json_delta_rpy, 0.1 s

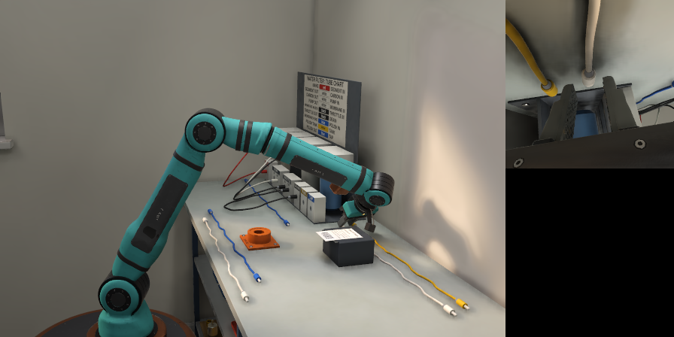R 789 -125 31, -10 71 -70, -99 -14 0, 29. Camera -33 -1621 623, 30 92 -24, 95 -31 0

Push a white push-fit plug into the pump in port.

{"arm": {"position": {"x": -0.9, "y": 0.8, "z": -2.5}}}
